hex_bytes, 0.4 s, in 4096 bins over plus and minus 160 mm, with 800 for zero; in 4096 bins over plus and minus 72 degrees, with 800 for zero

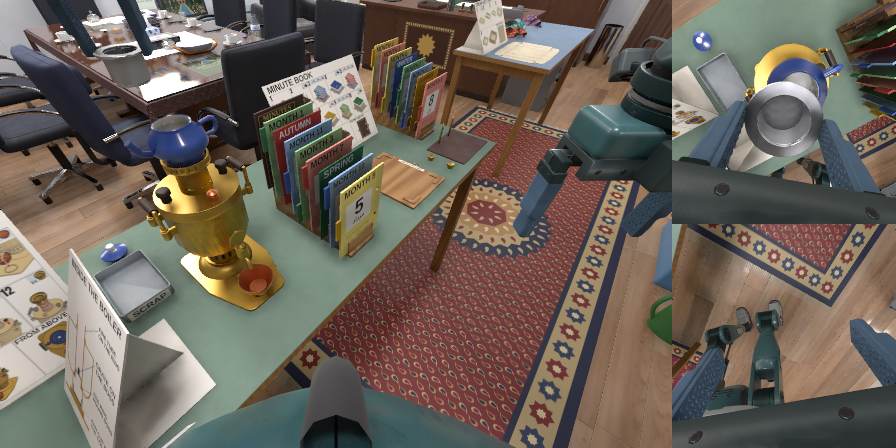R 262 229 233, 0 100 0, 100 0 1, 110. L -301 118 470, -3 98 20, 99 1 11, 64. Base. Head 0 45. Camera 610, 0 70 71, 100 0 0

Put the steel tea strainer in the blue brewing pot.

8008008008008008000008008008008008008008137EE8147C0800800
